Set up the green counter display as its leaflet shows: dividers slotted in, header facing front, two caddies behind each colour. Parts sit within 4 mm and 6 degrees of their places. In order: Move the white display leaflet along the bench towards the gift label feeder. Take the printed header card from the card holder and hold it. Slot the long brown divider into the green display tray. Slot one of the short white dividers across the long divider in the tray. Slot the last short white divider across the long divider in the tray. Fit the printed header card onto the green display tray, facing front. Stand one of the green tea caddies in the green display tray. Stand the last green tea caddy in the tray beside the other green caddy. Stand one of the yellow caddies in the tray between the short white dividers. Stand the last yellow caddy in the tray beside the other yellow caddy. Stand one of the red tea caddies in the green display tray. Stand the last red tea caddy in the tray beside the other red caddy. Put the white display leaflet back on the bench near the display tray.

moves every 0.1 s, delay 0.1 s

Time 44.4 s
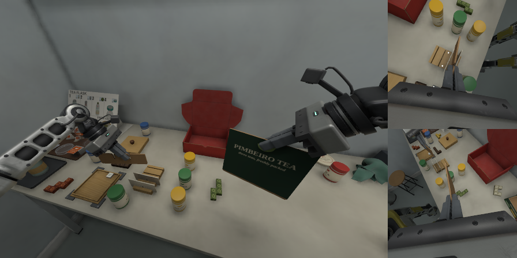C535 R542554309445575535553500585002e620560267 L435597337552586499499499400002e394564267

R501499498 B457502445
B451503437
B446504431
R500500499 L500499500 B444504427
B444504427
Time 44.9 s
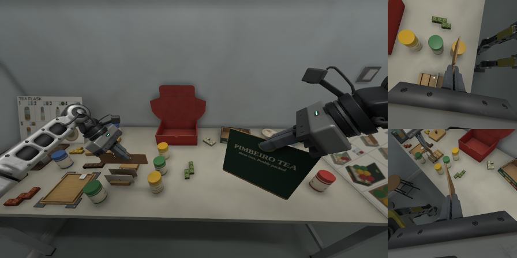C535 R542554309444575536553500585002e620560264 L436596337551586499499500400002e395564268

L500500500 B445503429
B448503434
B454503440
B462502449
B470501461
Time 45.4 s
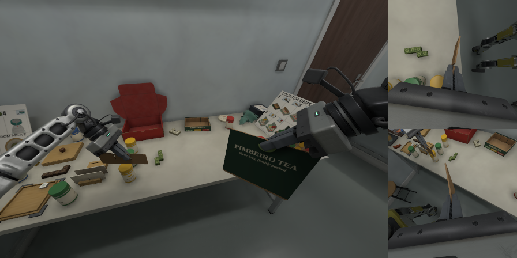C534 R542554309444575536553499585002e620561265 L436596337551586499499500400002e394564268

R499501502 L499501501 B479501474
B490500487
R498500502 L498501500 B500500493
B509500490
B517500479
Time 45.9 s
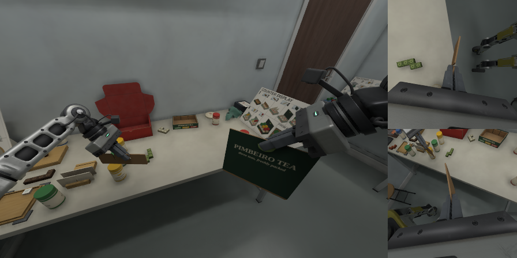C535 R541554309445575536553499585002e620560265 L435596337551586499499500400002e394564268

B524499467
R501501501 B531498457
L501500501 B537498448
R501501500 B542498440
L501501501 B547497434
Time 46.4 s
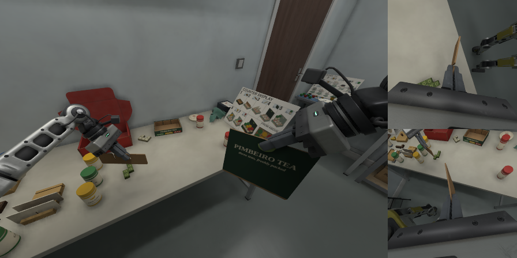C535 R542554309444575536553499584002e620560265 L435596337552586499499500400002e394564263

B551497429
R501500501 L501500501 B554496426
B555496423
B555496423
B555496424
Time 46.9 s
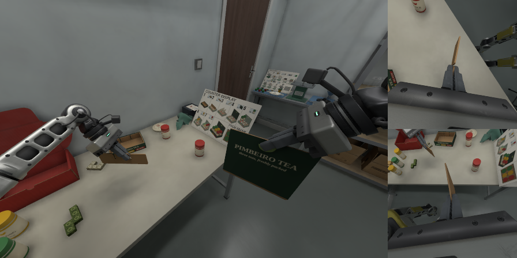C535 R542554309444575536553499585002e620560264 L436596337552586499499500400002e395564268

L500500500 B553496427
B550497431
B545497436
B540498443
B535498452
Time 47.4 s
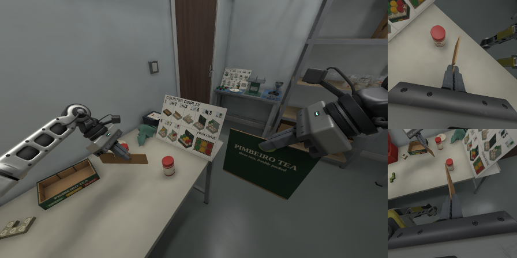C535 R542554309444575535553500585002e620560264 L436597337551586499499499400002e394564263

B528499461
R499500500 L499500499 B521500471
L499499498 B513500482
B505500492
L499499499
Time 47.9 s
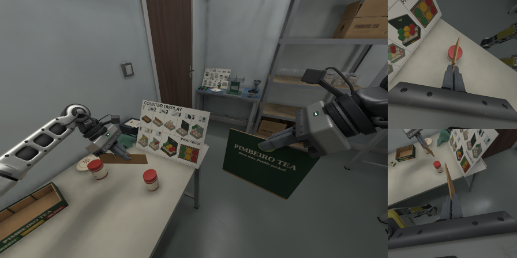C535 R542554309444575535553500585002e620560264 L435596337551586499499500400002e394564267

hold
hold
hold
hold
hold
L493502497500498500500
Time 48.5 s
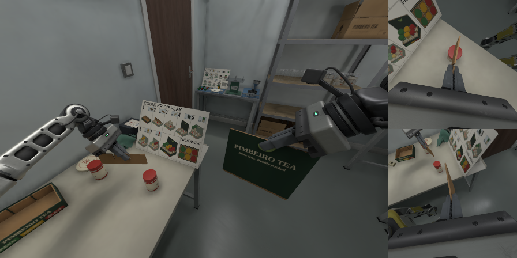C535 R542554309444575536553499585002e620560265 L435596337551586499499500400002e394564268

L484504494500495500500
L471506490500491500500
L460509486500487500500
L454510483500485500500
L452511482500485500500
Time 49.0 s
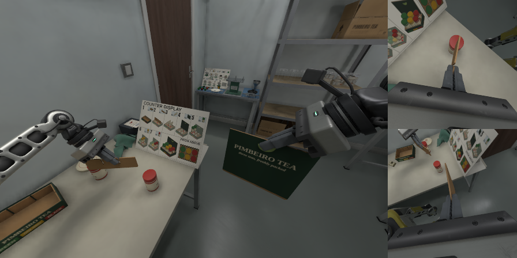C535 R542554309444575535553500585002e620560264 L423599332551586506512500401002e387564258

L451511482500485500500
L451511482500484500500
L451511482500484500500
L451511482500485500500
L451511482500485500500
